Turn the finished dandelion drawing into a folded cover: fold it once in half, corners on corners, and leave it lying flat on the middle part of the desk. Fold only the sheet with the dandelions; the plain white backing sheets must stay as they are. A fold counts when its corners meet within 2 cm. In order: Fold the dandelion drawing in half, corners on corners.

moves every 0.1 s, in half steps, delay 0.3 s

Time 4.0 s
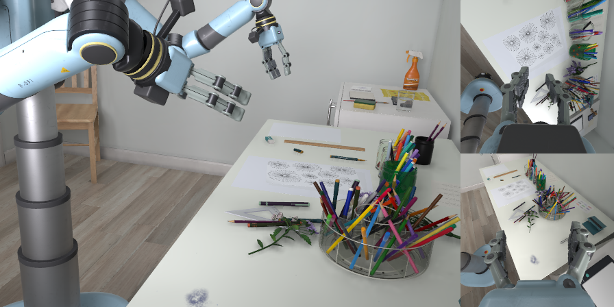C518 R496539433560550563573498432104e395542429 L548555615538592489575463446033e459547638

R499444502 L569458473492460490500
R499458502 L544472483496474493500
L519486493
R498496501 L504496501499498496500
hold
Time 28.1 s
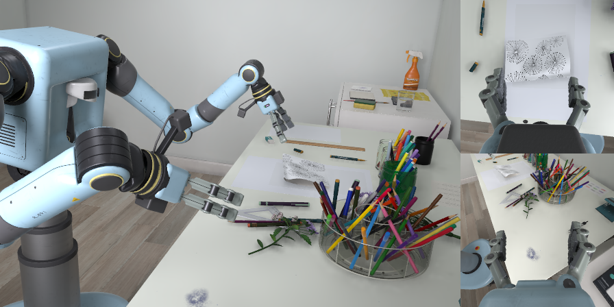C518 R496582433560550563573498432104e397594421 L553607610553584494478506403104e465609634

L504562508
L499552502
L500546500
L500540500
L497534501500500500500
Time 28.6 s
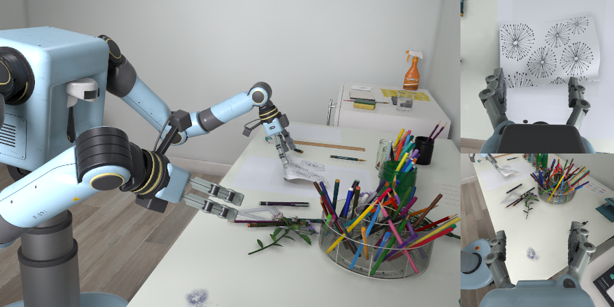C518 R496582433560550563573498432104e397594421 L557627616547588494478505403104e460612636

L497520501
L500510500
hold
hold
hold
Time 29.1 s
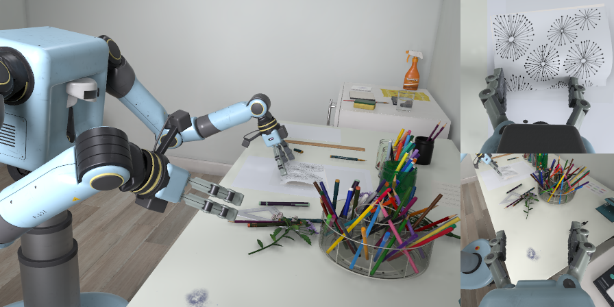C518 R496581433560550563573498432104e397594421 L557634616547588494478505403104e458614635

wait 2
L500484500
L500456500
L498428499
L496414501
L490410503499500496500
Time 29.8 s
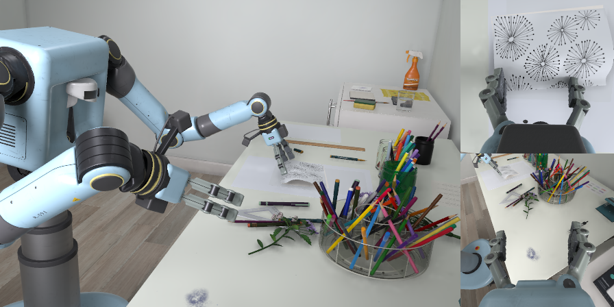C518 R496582433560550563573498432104e397594421 L557631616547588494478505403104e459614635

L484408503498500489500
L480416504498500487500
L478430503498500489500
L487460502498500493500
L496486501
